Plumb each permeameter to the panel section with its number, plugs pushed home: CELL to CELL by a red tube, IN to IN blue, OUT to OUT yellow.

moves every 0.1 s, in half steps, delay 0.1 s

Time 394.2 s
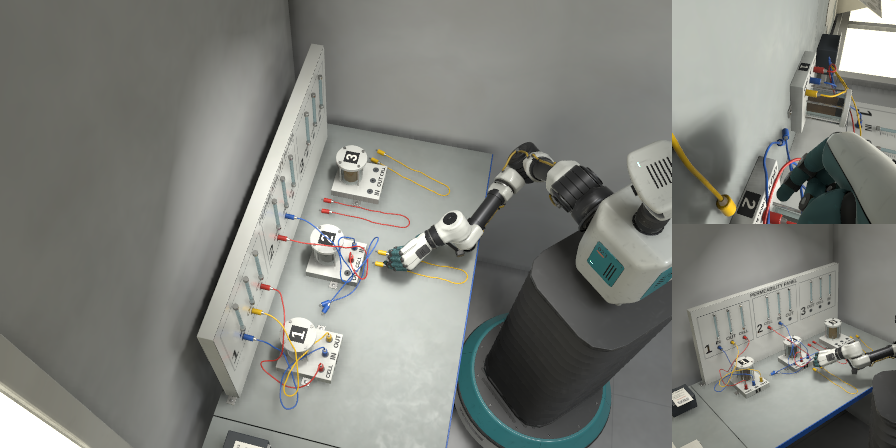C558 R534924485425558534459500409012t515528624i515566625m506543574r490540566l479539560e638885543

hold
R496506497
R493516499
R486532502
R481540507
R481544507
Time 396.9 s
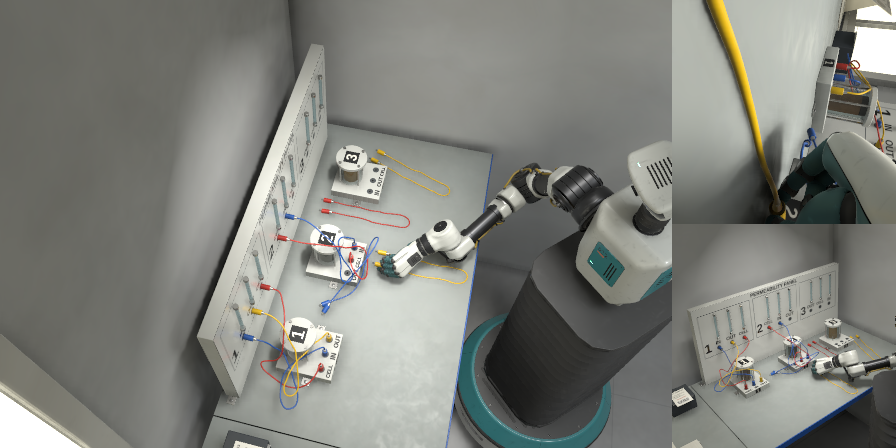C558 R529939487425557533459499409000t515537624i517560626m507544571r490540563l479539557e641896532

Rm500500497r500500497l500500498
hold
Rm500500497r500501497l500501498
hold
Rt504526488m500500497l500501498
R502494499
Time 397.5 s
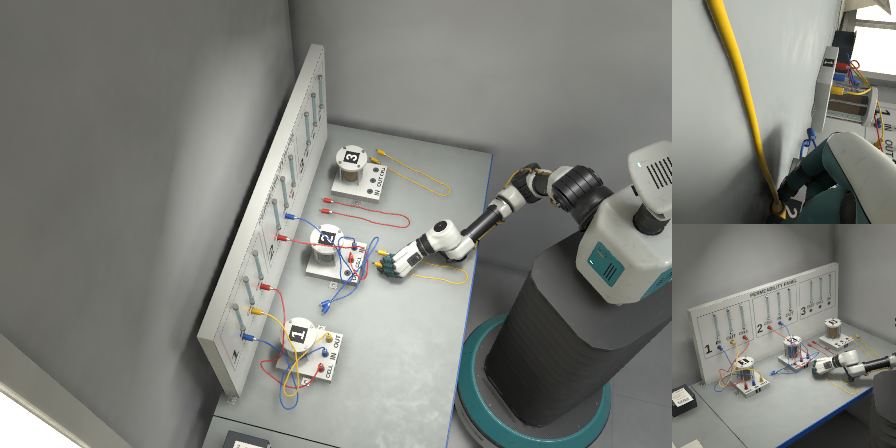C558 R529939487425557533459499409000t515537624i517560626m507544565r490541558l479541553e641896532

R502482499m500501498r499501499l500501499
R502460499497504499500
R502440499495510498500t503519493i502478491m500501499l500501499
R502424499487524495500t502511497i501485495r500501499
R500416500480536494500r500502499
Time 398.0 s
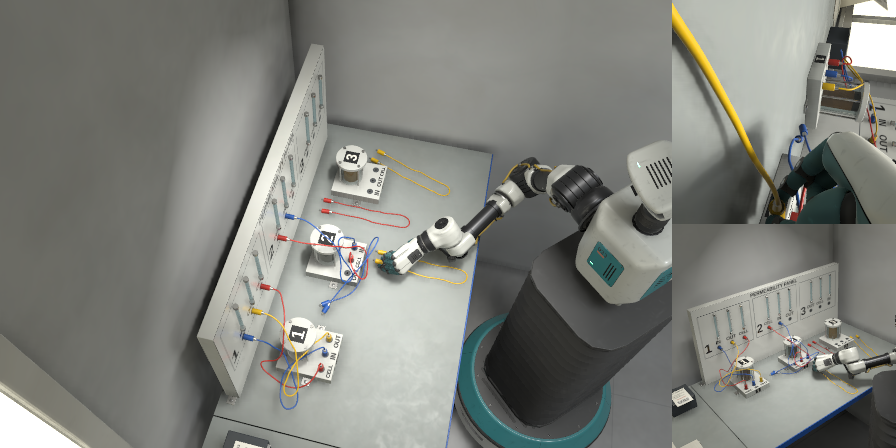C558 R530933487426558534457498410001t515537624i516560626m507545563r490542556l478542551e639892536

R497416499473546495500
R496422500469550495500t502517494i503483494
R494428501467552496500t502520493i503481493
R492434502465554497500t503522491i504478491
R492440502466554499500t503524490i504476489
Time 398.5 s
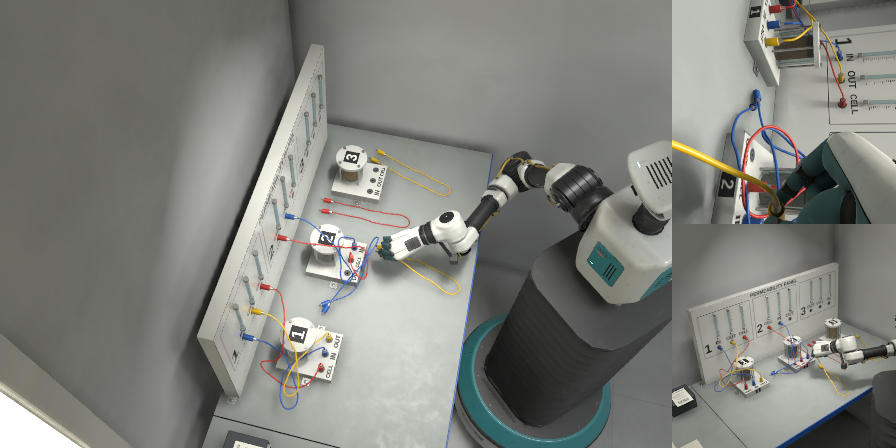C558 R530915488443570543428483433002t515535624i516560626m507545562r490543555l478542551e632890538

R493444499466552499500t503526489i503473487
R493448499465552501500t505526488i498471485
R492454497466552503500t508526489i502471486
R490458498465552506500t508520492i503479491
R489462496465552506500t508522491i503477490
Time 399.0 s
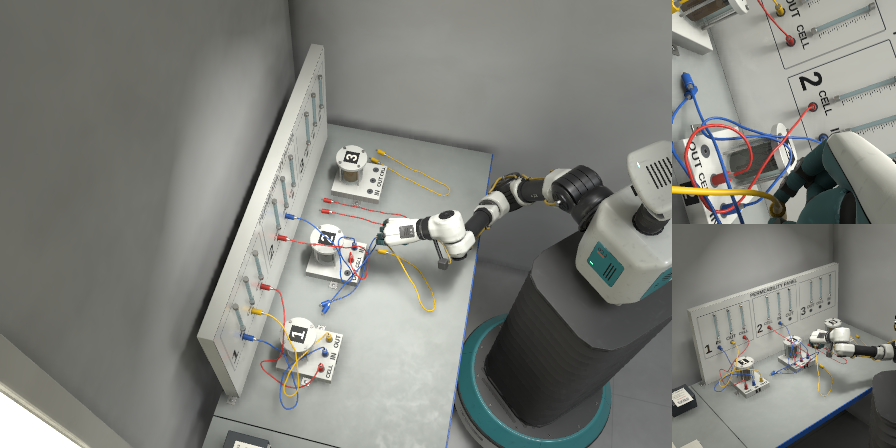C558 R528903488462583540408469477001t513536624i517559626m507545562r490543555l478542551e625899524

R488466497466552508500t505521492i502479491
R488470494466552508500t504517494i499482493
R488476493467552509500t503515495i501484494
R486480494467550509500t501513496i502487496
R485486492468552511500
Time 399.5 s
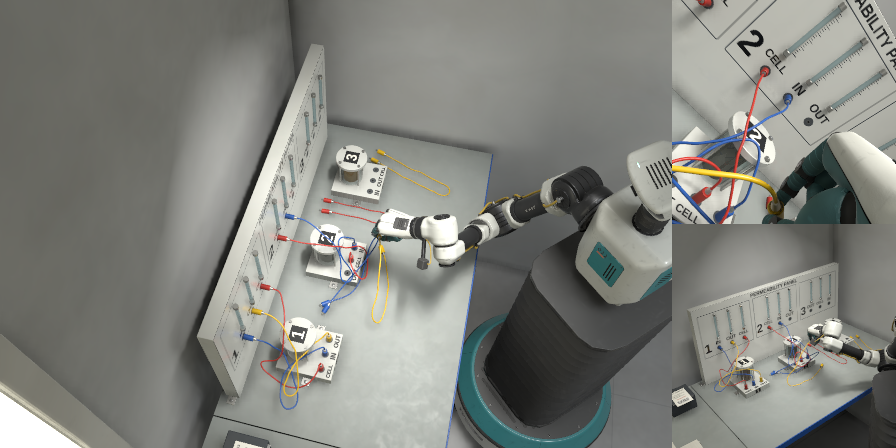C558 R526896487472592529410464526002t518536624i516560626m507545562r490543555l478542551e616905505

R485488492468552513500
R484492490469552515500i502486495
R482496491469552515500
R480502490471552514500
R480508490472554516500
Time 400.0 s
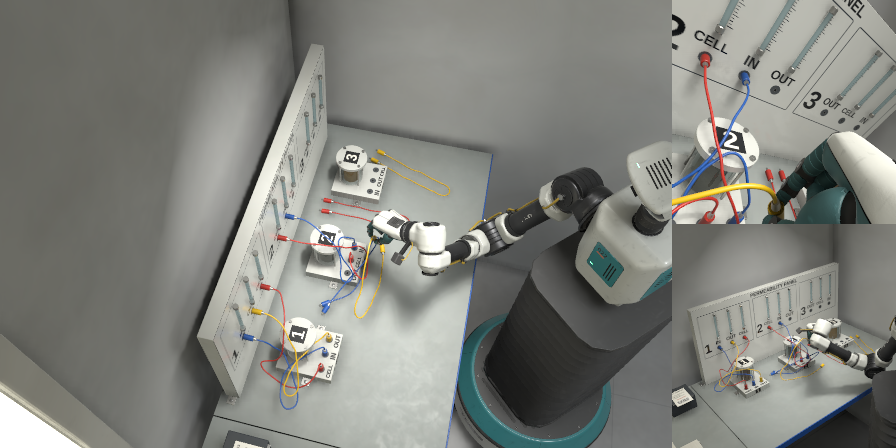C558 R521895485471595515435469570002t517535625i515560626m507545562r490543555l478542551e608905490

R479512488473554517500
R480516485474554519500
R478520486476554518500
R475524485478554519500t499513495
R473530484479556521500
